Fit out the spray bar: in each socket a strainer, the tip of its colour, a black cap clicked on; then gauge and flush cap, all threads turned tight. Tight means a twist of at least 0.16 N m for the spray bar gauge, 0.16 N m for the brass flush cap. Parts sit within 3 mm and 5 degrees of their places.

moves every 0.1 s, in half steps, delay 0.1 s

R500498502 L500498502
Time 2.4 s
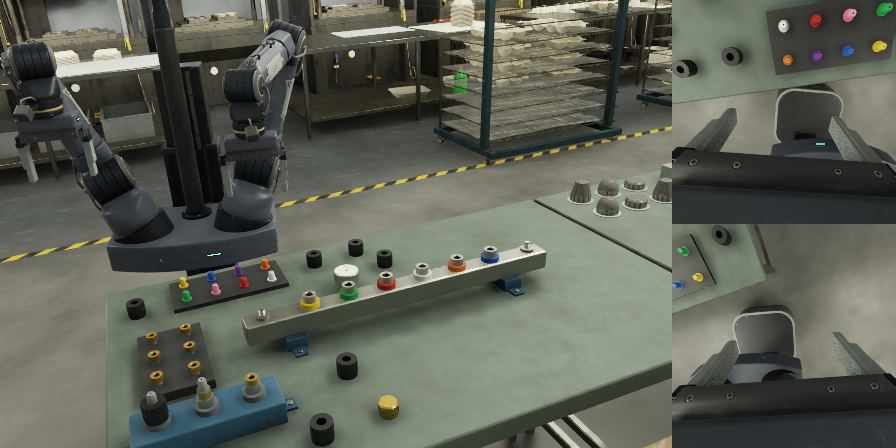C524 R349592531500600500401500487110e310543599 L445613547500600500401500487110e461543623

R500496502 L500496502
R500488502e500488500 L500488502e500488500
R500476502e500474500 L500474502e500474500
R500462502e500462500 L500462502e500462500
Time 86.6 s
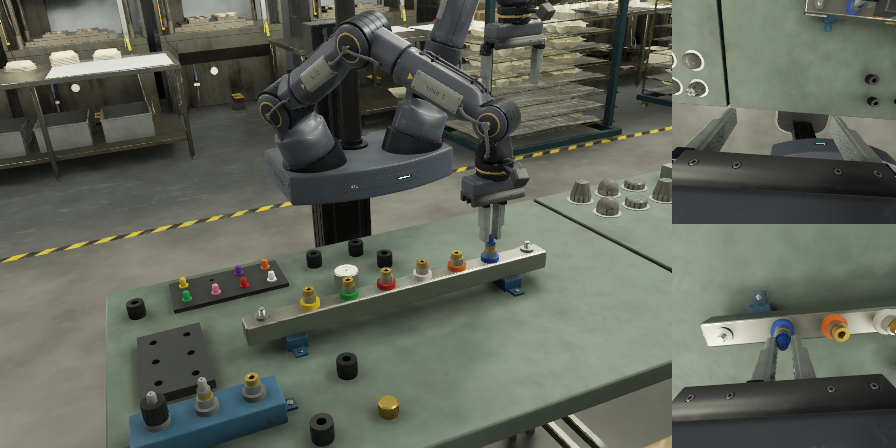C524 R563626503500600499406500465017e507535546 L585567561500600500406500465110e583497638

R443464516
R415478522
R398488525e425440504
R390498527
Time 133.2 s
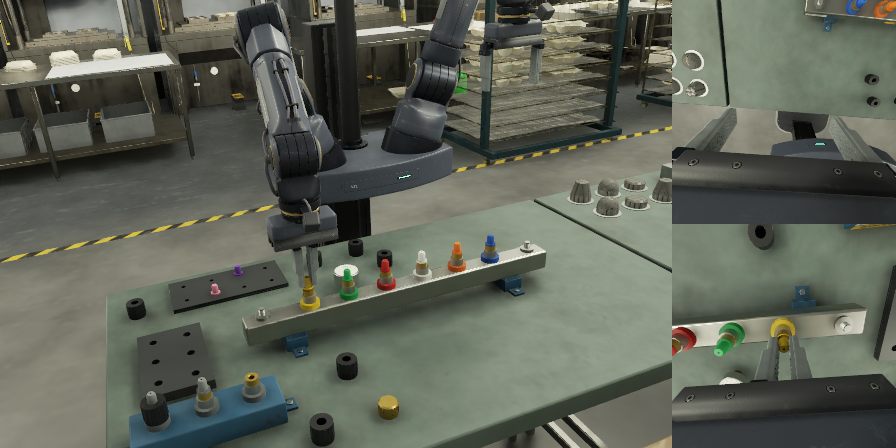C524 R475628470500600500406500465012e460527534 L585567561500600500406500465110e583497638

R498500502
hold
hold
R500498502500500500510
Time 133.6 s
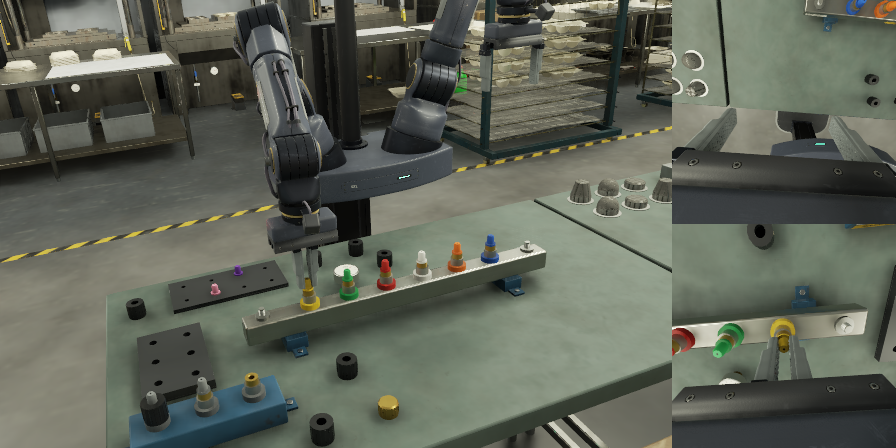C524 R475629470500600500406500465012e460528534 L585567560500600500406500465110e583497638

R500498502500500500505
hold
hold
hold
hold
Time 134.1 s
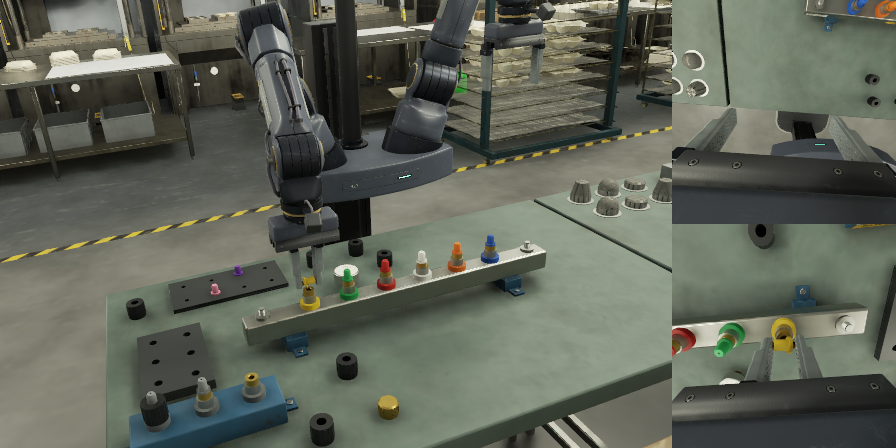C524 R476628470499600500406499465026e460528534 L585567561500600500406500465110e583497638

R501488504
R501472504500500500510
R509462514500500500525
R521460535
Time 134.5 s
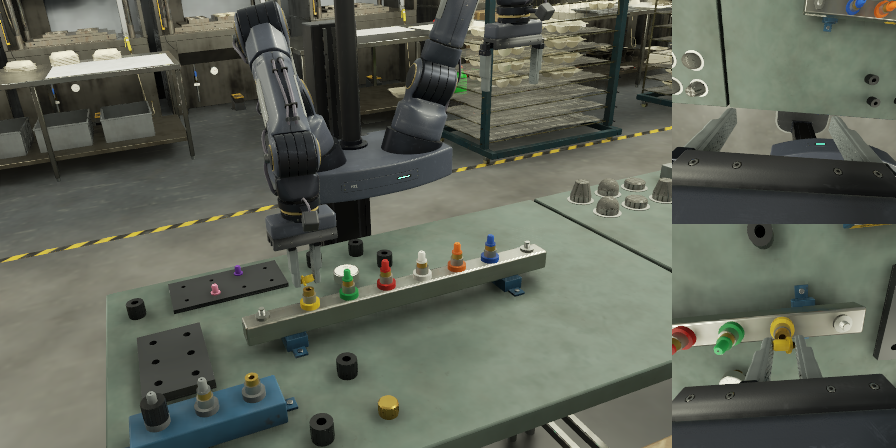C524 R475626470500600500406500465025e459526535 L585567560500600500406500465110e583497638

R535470563
R548486582
R556500592
R555508594
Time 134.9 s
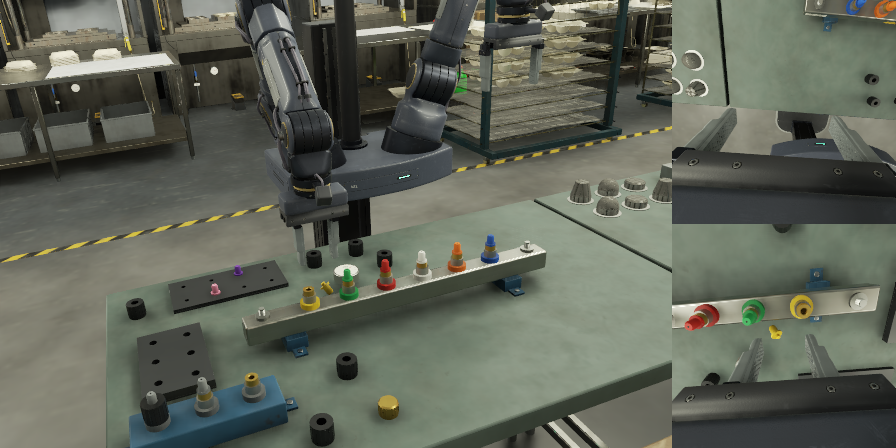C524 R482621481500600500406500465050e461518542 L584567561500600500406500465110e583497638

R555512596
R555516596
R554520592
R554524592
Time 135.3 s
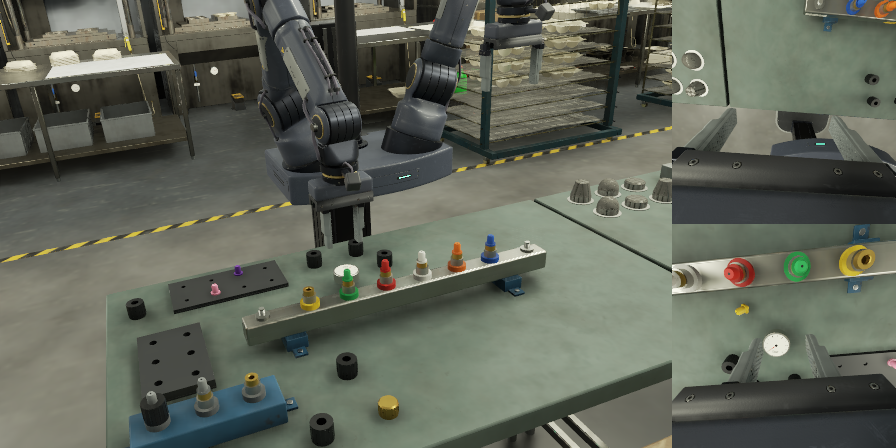C524 R493623500500600500406500465050e465511550 L585567561500600500406500465110e583497638

R554526592
R554530592
R548534582
R541538573
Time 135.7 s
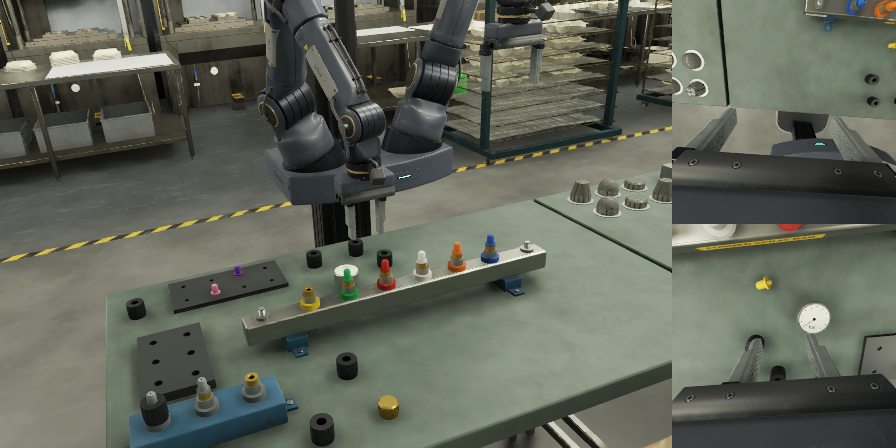C524 R505629518499600500406499465050e473509554 L585567561500600500406500465110e583497638

R532540558
R525540544
R514534528
R507528516
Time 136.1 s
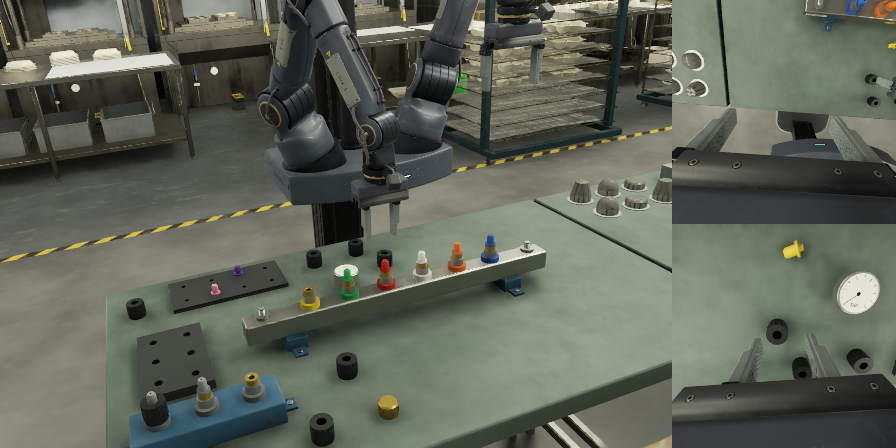C524 R512637531499600500406500465050e483510555 L585567561500600500406500465110e583497638

R502518509
hold
hold
hold
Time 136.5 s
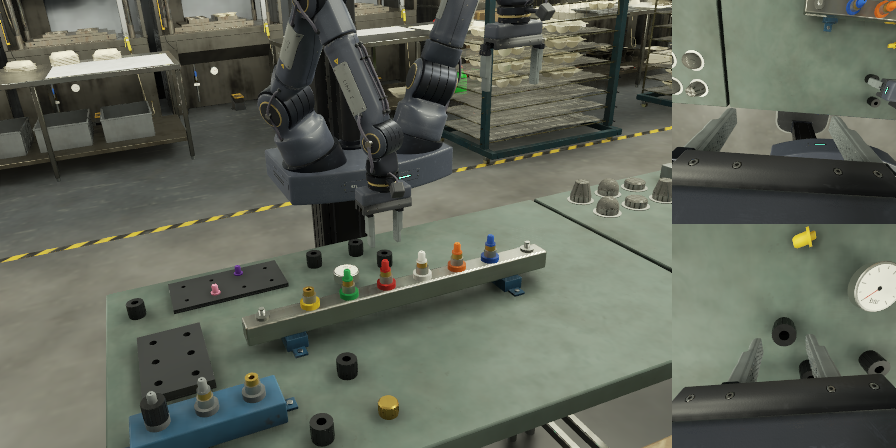C524 R513641533500600500406500465050e486513554 L585567561500600500406500465110e583497638

R499498496500500500473
R501500488500496500500
R502500482502484500500
R503500476504470501500
R502498472507454504500
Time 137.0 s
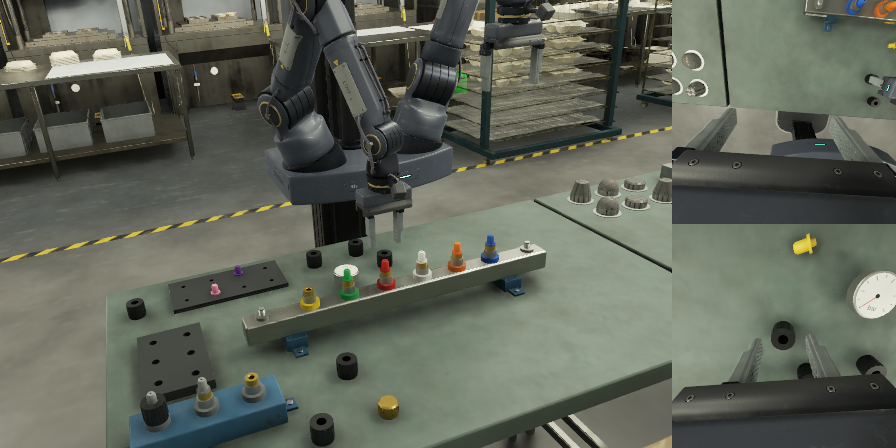C524 R514641530499600501408500461045e485514553 L585567561500600500406500465110e583497638

R503498470507442506500
R503498470508430508500
R503498470508424510500
R501498467508418512500
